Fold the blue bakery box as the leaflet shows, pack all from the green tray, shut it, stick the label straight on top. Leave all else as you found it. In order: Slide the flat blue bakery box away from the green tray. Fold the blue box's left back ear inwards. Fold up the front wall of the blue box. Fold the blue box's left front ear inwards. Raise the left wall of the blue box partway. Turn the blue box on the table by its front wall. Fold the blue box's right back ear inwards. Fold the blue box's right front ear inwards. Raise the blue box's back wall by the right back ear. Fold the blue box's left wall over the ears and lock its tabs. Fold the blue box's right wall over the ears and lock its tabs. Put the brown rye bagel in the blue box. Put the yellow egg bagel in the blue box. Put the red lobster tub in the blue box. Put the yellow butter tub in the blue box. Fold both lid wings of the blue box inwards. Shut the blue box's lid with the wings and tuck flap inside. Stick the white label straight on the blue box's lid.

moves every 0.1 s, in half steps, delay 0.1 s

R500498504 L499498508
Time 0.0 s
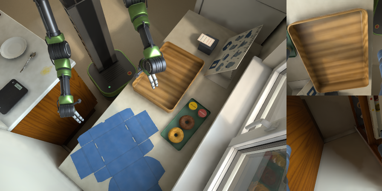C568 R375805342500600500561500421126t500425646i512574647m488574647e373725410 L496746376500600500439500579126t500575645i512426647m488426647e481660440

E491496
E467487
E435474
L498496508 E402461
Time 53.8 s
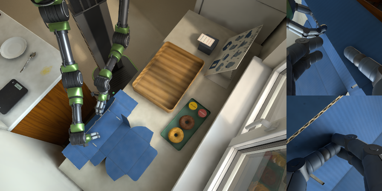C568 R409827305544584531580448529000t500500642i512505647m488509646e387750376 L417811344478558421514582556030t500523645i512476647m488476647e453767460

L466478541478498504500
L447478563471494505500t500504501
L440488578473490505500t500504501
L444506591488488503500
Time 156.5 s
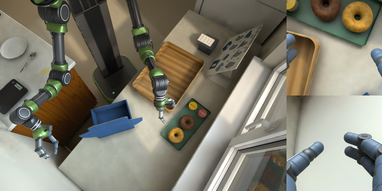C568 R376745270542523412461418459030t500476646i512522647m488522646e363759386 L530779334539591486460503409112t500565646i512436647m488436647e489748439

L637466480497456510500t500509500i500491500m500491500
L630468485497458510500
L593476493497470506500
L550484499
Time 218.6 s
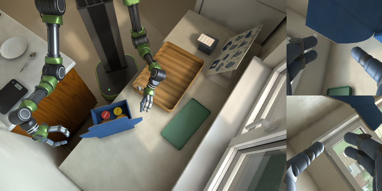C568 R389750291588546489536450579030t500476646i512522647m488522646e357749389 L491784340471507404458589519049t500534645i512468647m488468647e483781469

R516530517474466525500 L521492498470524468500
R516532517474468525500 L521492498470524466500t500496499i500503499m500504499
R516534517472468525500 L520492498470522466500t500499500i500501500m500501500
R515536519471468527500 L518490497470522466500t500496499i500503499m500503499
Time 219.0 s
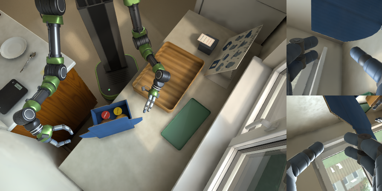C568 R392755293581558497526468591030t500476646i512522647m488522646e359750390 L495783339459498409477597508045t500531645i512469646m488469646e485780467

R515540519471466527500 L518490497470522466500t500500501i500500501m500500501
R515540519471466527500 L516492496473522465500i500501500m500501500
R516540517474468525500 L514492496474520467500
R511530514482478518500 L511494499482514476500
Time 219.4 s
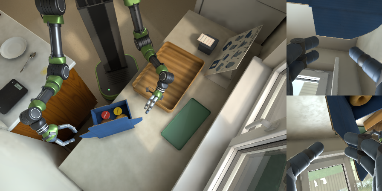C568 R394762296572570501511486598030t500476646i512522647m488522646e361753392 L497781338447492416497600493044t500531646i512470647m488470647e488779464

L506496502489508486500
R503504505495496503500
hold
L499498502
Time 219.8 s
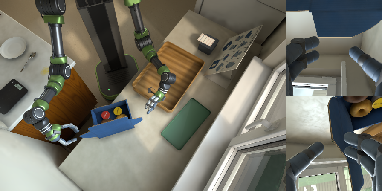C568 R395766297567574502505493600030t500476646i512522647m488522646e363755394 L498781338442492419505599487043t500531646i512470646m488471647e490778462

hold
hold
R499498502
R497498503
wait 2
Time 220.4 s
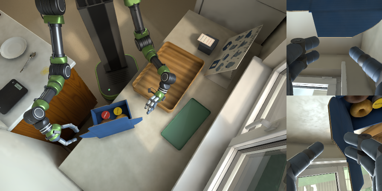C568 R395766297567574502505493600030t500476646i512522647m488522646e363755394 L498781338442492419505599487043t500531646i512470646m488471647e490778462

hold
hold
R506514508491490510500 L504496501491506489500t500499499
R509528511485480516500 L507494498482514476500t500498499
R509526511485482516500 L509490497476518468500i500501500m500501500
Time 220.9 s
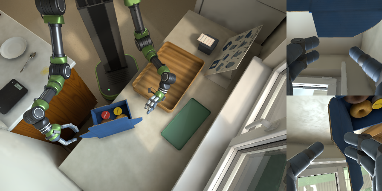C568 R395766297567575502504494600030t500476646i512522647m488522646e363756394 L498781338441492420506599486043t500531646i512470646m488471647e490778462

R506514508 L510490495475520463500t500500501i500499500m500501500
L507490496475520463500t500497500i500502500m500503500
L506488495476520462500t500499500m500502500
L504490495476520462500t500496499i500503500m500503500
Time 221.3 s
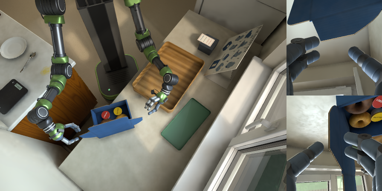C568 R396770298561579502496501600030t500476646i512522647m488522646e364757396 L499780337431494428522593471041t500529646i512470646m488472647e492776458

L504488495474518461500t500499500m500501500
L502490494477518460500
L502490494477518460500i500500501
R499498502 L500488494477518460500i500501500
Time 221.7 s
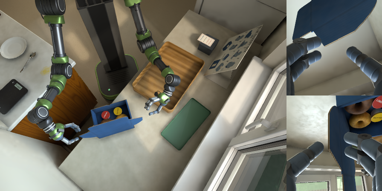C568 R396770298561579502496501600030t500476646i512522647m488522646e364757396 L500778336423501436538581455036t500527645i512473646m488474646e494774455

L497488495477518460500i500500501
L495488494479518458500i500501500m500501500
L493488494479518458500m500501500
L493488494479516458500t500496499i500504499m500503499
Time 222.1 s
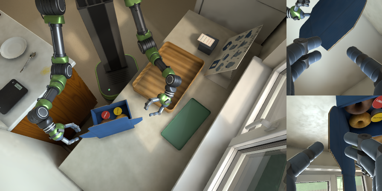C568 R396770298561579502496501600030t500476646i512522647m488522646e364757396 L499777335418512444549564441037t500527645i512473647m488474646e495772452

L492488493479516458500t500499500i500501500m500499500
L490486493480516456500t500497499i500503499m500502499
L488486492482516457500t500500501i500501500m500501500
L488488492482516457500t500498500i500502500
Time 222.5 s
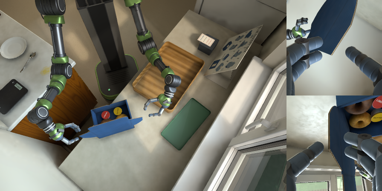C568 R396770298561579502496501600030t500476646i512522647m488522646e364757396 L498776333417525450556544430033t500525645i512475647m488475646e495771450

L486488492482516457500t500500501m500501501
L484488491482514455500t500498499i500502499m500501500
L483488493482514455500t500499500i500501500m500501500
L481488492484514456500m500501500
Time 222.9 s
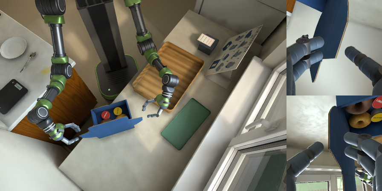C568 R396770298561579502496501600030t500476646i512522647m488522646e364757396 L496774332421541454558522421031t500524645i512477646m488476646e494770448

L481488492485514458500
L487490494490510470500
hold
L498496501498502493500
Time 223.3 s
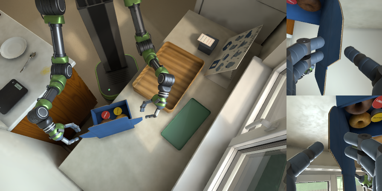C568 R396770298561579502496501600030t500476646i512522647m488522646e364757396 L493773330429555455554501416029t500524645i512478646m488477646e492770446

L499498502499500498500
hold
hold
R515518505t500502499i500499499 L484512491t500499500
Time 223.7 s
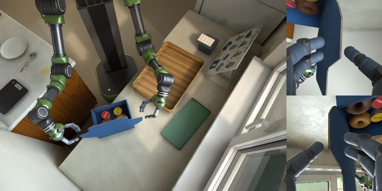C568 R396770298561579502496501600030t500476646i512522647m488522646e364757396 L493773330431557455554499416029t500523645i512478646m488477646e492770446

R530536505t500505498i500496499m500497499 L469526478t500496499i500503499m500503499
R541550504t500505500i500495500m500496500 L459534471502502501500t500495500i500505500m500504500
R541548504i500497501 L458534473
R529532502t500503501i500497501m500497501 L470524483t500497501m500503501
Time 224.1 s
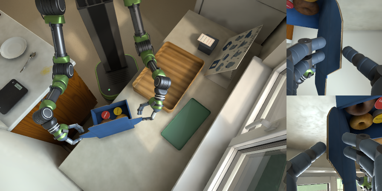C568 R400776299561579502496501600023t500480645i512519646m488520646e366759397 L488777326430557456553500415023t500520645i512480646m488480646e490769445

Rt500503500i500497500m500497500 Lt500497500i500504500m500504500
R505504504t500501500i500499500m500500501 L494502498t500499500i500500501m500499500
Rt500504499i500496499m500497499 Lt500496498i500503499m500503499
Rt500504500i500495500m500496500 L499498502t500497500i500503500m500503500
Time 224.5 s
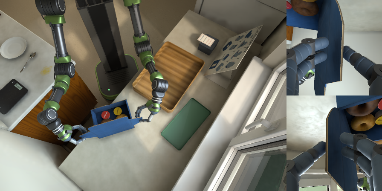C568 R403779299561579502496501600018t500482645i512517647m488518647e367760398 L485779325430557456553500415018t500517645i512483647m488482646e489769444

Rt500504500m500495500 Lt500496500i500505500m500504500
Rt500503500i500496500 Lm500504500
Rt500504500i500495500m500496500 Lt500496500i500505500m500504500
Rt500504500i500495500m500495500 Lt500496500i500505500m500504500
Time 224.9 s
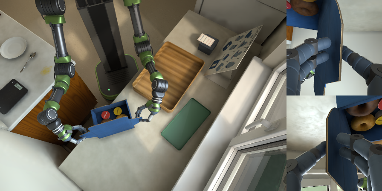C568 R403779299561579502496501600009t500487645i512512646m488513647e367760399 L485779324430557456553500415010t500513645i512487647m488486646e489769444

Rt500504500i500495500m500495500 Lt500496500i500505500m500504500
Rt500504500i500495500m500495500 Lt500496500i500505500m500504500
Rt500501499i500499499m500499499 Lt500501500i500505500m500504500
Rt500504498i500498498m500497498 Lt500499500i500502500m500499500
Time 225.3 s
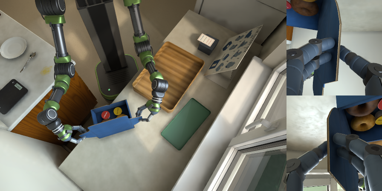C568 R403779299561579502496501600002t500490646i512506647m488510647e367760399 L485779324430557456553500415002t500510645i512492647m488490646e489769444

Rt500507497i500496498m500494497 Lt500497498i500502498m500502499
Rt500507497i500496498 Lt500492497i500503498m500503498
Rt500507497i500495498m500493497 Lt500490496i500505497m500506498
Lt500492497
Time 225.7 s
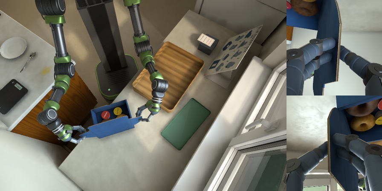C568 R403779299561579502496501600000t500491645i512506646m488510646e367760399 L485779324430557456553500415000t500509645i512493646m488490646e489769444

Li500506497
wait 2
R499498518501516498500 L493500517498484501500i500506498
R498498535499532498500 L484500531498468501500
R498498548497544495500 L475500543495456503500
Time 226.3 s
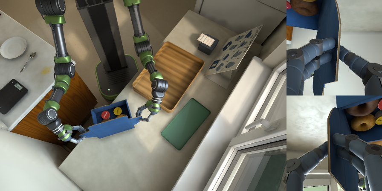C568 R403779299561579501498501600000t500491645i512506646m488510646e367761399 L485780325431557455555500416000t500508645i512493646m488490646e488770445

R500498554497548495500 L468500545493452502500
R509500555496550493500 L463502541493450504500
R516500553494550492500 L458502535491450503500
R522502551492550491500i500499500 L453502532489450503500i500503499
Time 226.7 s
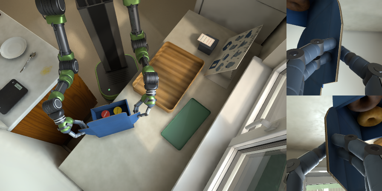C568 R402779306561578484524502597000t500490645i512504645m488509646e369771412 L482780331444555437574498433000t500509645i512495646m488491646e481778458

R526504552492548491500m500496499 L448504528489450503500
R531504549493548489500 L445504523487452502500
R536506546491548489500i500497499m500499500 L445506517485452502500i500505498m500502499
R538508541489548488500i500495498m500501501 L447508511483452501500
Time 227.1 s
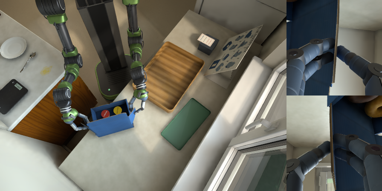C568 R405779314557574463550504587000t500490645i512506646m488506645e372778426 L475780336464550421590496457000t500509645i512493646m488493645e474782469

R539512537487546488500m500498500 L448510507480454502500
R538514534485542487500 L450514508479458502500
R533520535481536488500 L455518510475462499500i500508496m500500499
R520528537472526488500 L465524519468474495500
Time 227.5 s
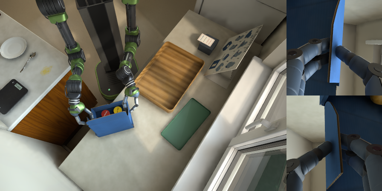C568 R410780319549567444572505570000t500490645i512509647m488505645e374782437 L467781337486541410598495482000t500509645i512491647m488494645e469783473

R507536540464514487500 L473534527461484490500
R493546544459506490500i500490496m500500499 L482544539458494485500i500511495m500500501
R486556546457502491500 L489554545460498482500
R480568544461502499500 L494564548466498480500t500494498i500510496m500503500
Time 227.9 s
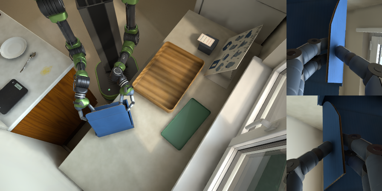C568 R411784325545552428580511559000t500490645i512510647m488504645e371785452 L463785341500523403599489497000t500509644i512491647m488493645e468784479

R479574542466502502500 L496568547473496479500
R486558531478502504500 L496552534482498484500
hold
L498512508
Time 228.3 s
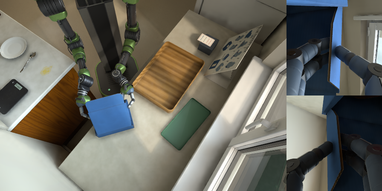C568 R407794331544536418582522553000t500491644i512510647m488505644e365785466 L463795348503507400598478502000t500508644i512490647m488494645e470785485

hold
Rt500506498i500489495m500498500 Li500511495
hold
R499498502500500500500
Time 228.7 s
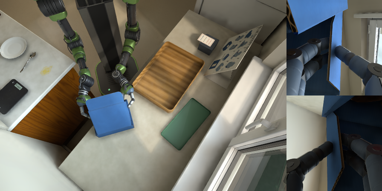C568 R407795332544534417582523553000t500491644i512510647m488505645e365785468 L463796349503505400597476502000t500508644i512490647m488494645e470785486

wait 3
Rt500505498 Li500512495m500502499
Rt500502499i500495498m500499499 Lt500488495i500517492m500507497
Rt500499500i500501500m500501500 Lt500483491i500521489m500511494
Rt500498500i500502500m500502500
Rt500497500i500503500m500503500 Li500522489
Rt500496500i500504500m500504500
hold
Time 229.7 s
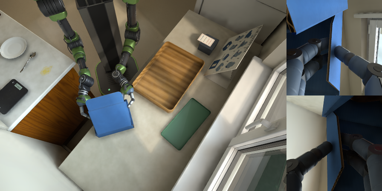C568 R407795332544534417582523553004t500488644i512512648m488507645e365785468 L463796349503505400597477502000t500507644i512491647m488495645e470785486

Rt500499500i500503499m500505501
Rt500498500m500505501
R489488528t500496501i500503499m500507501
R474474565t500497501i500501500m500505501
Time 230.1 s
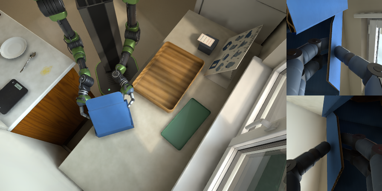C568 R407795332544534417582523553011t500485645i512515647m488512645e365785468 L463796349503505400597477502000t500507644i512491647m488495645e470785486

R474450594502504492500t500496501i500503500m500506501
R487426607505508485500m500503501
R507406602505510476500t500496500i500503500m500504500
R522394594509512469500t500498500i500501500m500502500 Lt500484492i500523488
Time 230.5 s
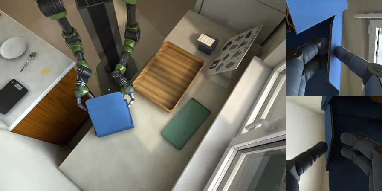C568 R404786346543533416584519551020t500481646i512518647m488518647e360784479 L463796349503505400597477502000t500507644i512491647m488495645e470785486

R537386580511512464500t500497500i500503500m500503500
R549382565516512459500i500502500
R562386544520510456500t500497500i500503500m500503500
R572394524524506455500t500499500m500502500
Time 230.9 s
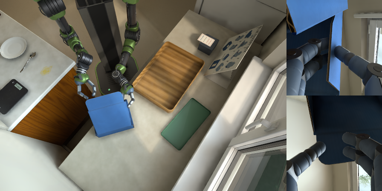C568 R409768359544530415589498545025t500478646i512521647m488520647e355783481 L463796349503505400597477502000t500507644i512491647m488495645e470785486

R585408502528502456500t500497500i500503500m500503500
R593422488529496459500t500499500i500502500m500502500
R601438476530492461500t500497500i500503500m500503500
R607452471534488464500t500499500i500501500m500501500
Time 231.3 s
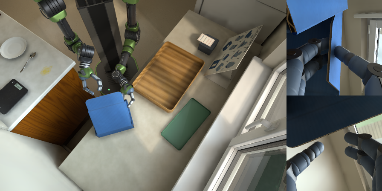C568 R423753359550531419586469541030t500476646i512523647m488523647e365785465 L463796349503505400597477502000t500507644i512491647m488495645e470785486

R607468470535486467500t500496500i500503500m500503500
R606482473536482469500t500499500i500501500m500501500
R596502487533480472500t500497500i500503500m500504500
R581518501530478478500
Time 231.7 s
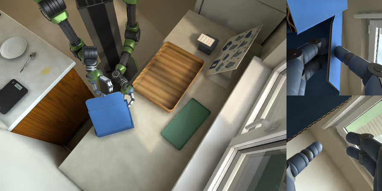C568 R441749354562535430574446539035t500473646i512525647m488525647e380783447 L463796349503505400597477502000t500507644i512491647m488495645e470785486

R553538524524482484500m500502500 Lt500485493i500524487m500510495
R522554546
R500572554
R491586550t500499500
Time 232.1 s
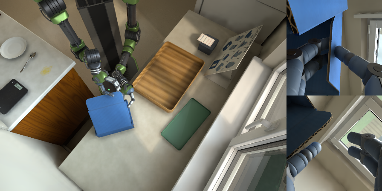C568 R450755358571538441566435538038t500472646i512527647m488528647e382782444 L463797349503505400597477502000t500507644i512491647m488495645e470785486

R493598529
R500604508
R505598483501500498500
R510588466t500497500
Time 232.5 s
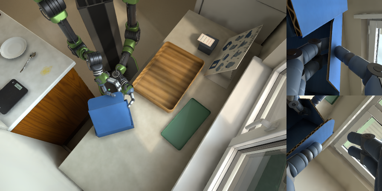C568 R449770362572538441566435538037t500473645i512527647m488528647e374785455 L463797349503505400597477502000t500507644i512491647m488495645e470785486

R508550473
R502504494t500495501
R495462511
R494440513t500493502
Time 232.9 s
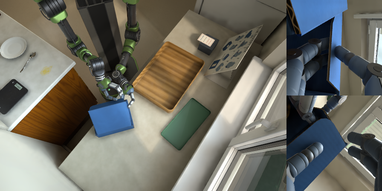C568 R450777359572538442565434538036t500474644i512527647m488528647e372785457 L463797349503505400597477502000t500508644i512491647m488495645e470785486

R496444507
Rt500495501
Lt500485493i500525486m500509496
hold
